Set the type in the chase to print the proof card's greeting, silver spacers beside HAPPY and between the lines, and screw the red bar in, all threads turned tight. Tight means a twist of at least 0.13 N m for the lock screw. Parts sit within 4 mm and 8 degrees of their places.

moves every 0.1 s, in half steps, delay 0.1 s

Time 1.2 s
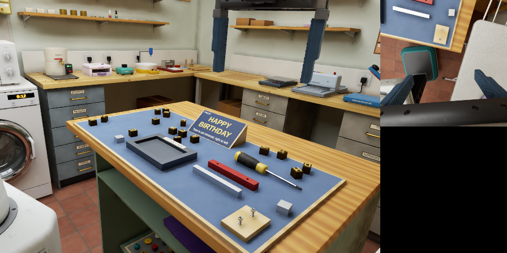C518 R524507344500600500585501448110e434427336

hold
B504500504
B513500514
B524501530
R502502508 B534501546
B540501557
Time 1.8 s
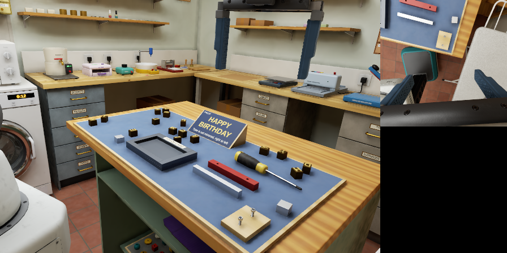C518 R525507351500600501586501450110e436427341

B543502565
B540502566
B534502560
B523503547
B511504528
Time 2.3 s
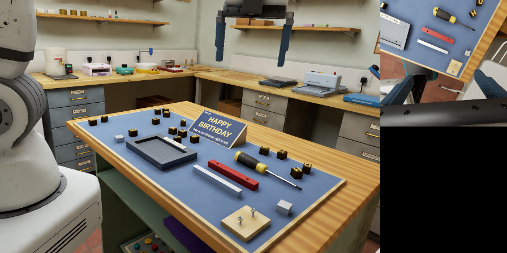C518 R530507388499600500593501464110e443427363

hold
R498498493
hold
hold
hold
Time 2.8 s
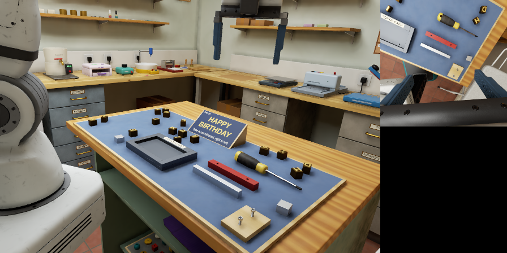C518 R529507394500600500595501468110e444427367

hold
hold
hold
R497492511 B500500500
R493486524500502500500
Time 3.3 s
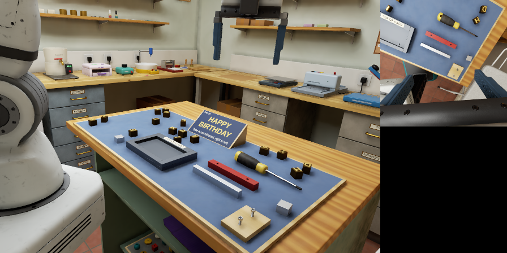C518 R529507394499600500595501468110e444427366

R485488550500508500500
R478498577500514500487
R473514596500524500500
R471526601500532500475
R473538599500534500500
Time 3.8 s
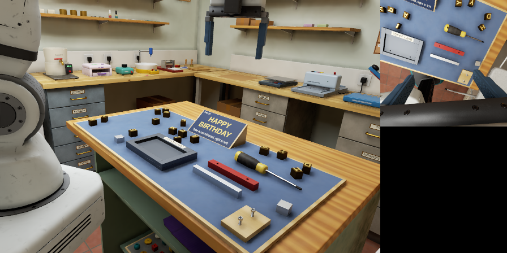C518 R524507411500600500589500455101e444427369

R474544598503536500476
R473550596503536500500
R473552594503536500481
R474556592500536500500
R475558591500536500484
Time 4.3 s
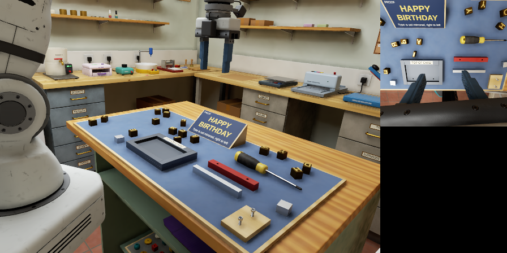C518 R517519437500600500570500429060e449430379

R474560589503536500500
R474562589503536500489
R475562588501534499500
R477564587500534500500
R475564585501536501500
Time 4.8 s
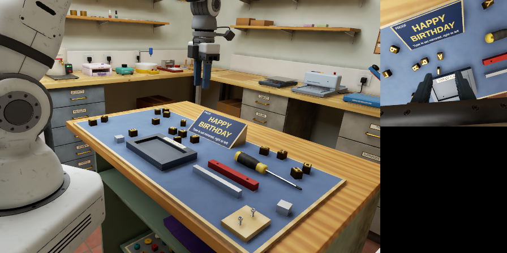C518 R511535460500600500544499410040e456436395

R475566585503536500500
R475566585501536499500
R475566582500536500500
R475566582501536501500
R477566581503534500500
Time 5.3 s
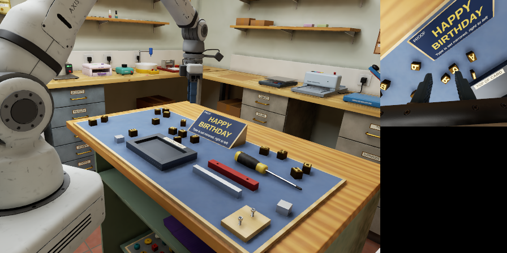C518 R504553482500600499512499401040e460447413

R478564577501526499500
R480558570501518499500
R486544551
R492526531501504501500
R496510513
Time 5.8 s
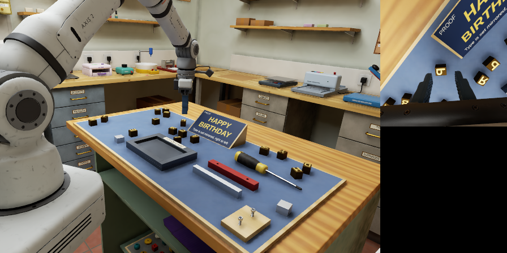C518 R500567500500600500495500400040e462461428

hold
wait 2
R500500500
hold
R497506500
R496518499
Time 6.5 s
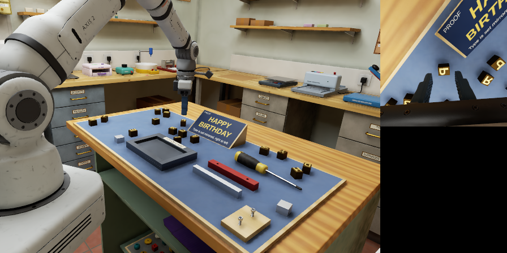C518 R499568501500600500494500400040e462463430

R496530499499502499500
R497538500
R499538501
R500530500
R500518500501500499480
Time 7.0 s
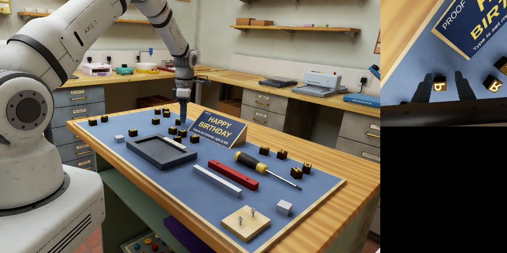C518 R498576501500600500493500400040e462466432

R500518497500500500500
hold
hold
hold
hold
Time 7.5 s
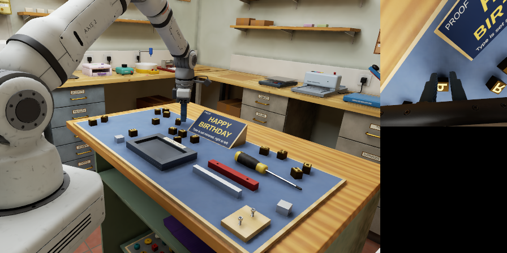C518 R499576502501600502493502400021e463466432

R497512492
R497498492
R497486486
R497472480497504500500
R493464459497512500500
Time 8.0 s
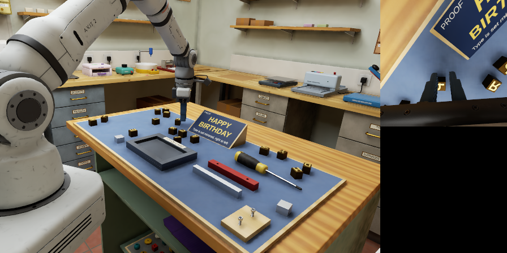C518 R498575500500600501493501400020e462465431

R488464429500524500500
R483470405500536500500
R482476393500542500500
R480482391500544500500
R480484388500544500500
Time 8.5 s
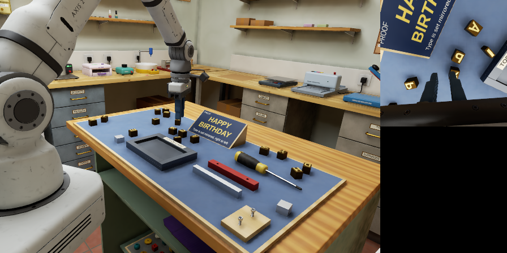C518 R495567481501600500469500405020e459450418

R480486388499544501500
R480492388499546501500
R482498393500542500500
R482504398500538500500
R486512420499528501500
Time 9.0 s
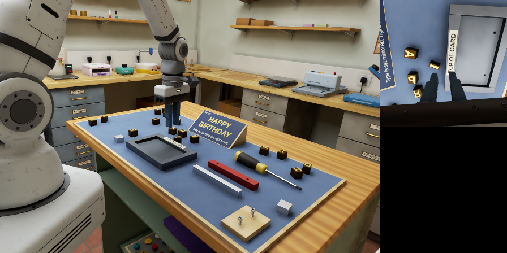C518 R490564452500600500434501425020e453438401

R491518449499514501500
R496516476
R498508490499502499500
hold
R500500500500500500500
